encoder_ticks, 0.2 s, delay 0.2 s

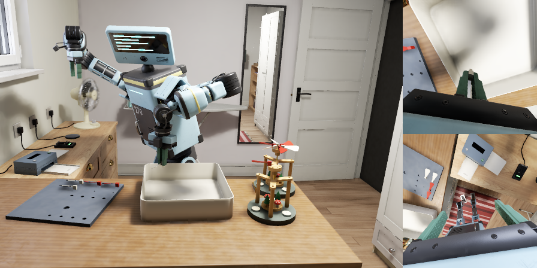R joints 138 28 -78 89 -60 114 -109, 412 -132 490, 0 0 -100, 0 -100 0, 110. L joints 58 117 -56 131 98 -68 46, 248 494 184, 0 0 -100, -46 89 0, 10. Torso joints 474. Base. Camera 870 1632 666, -56 -78 -27, -82 58 3
3623,2366,1157,3066,1363,3350,807,110,2711,3377,1412,3538,3167,1273,2576,10,474,0,0,2048

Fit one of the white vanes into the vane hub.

3624,2365,1158,3065,1363,3351,807,110,2770,3572,1268,3472,3275,1320,2561,0,473,0,0,2048
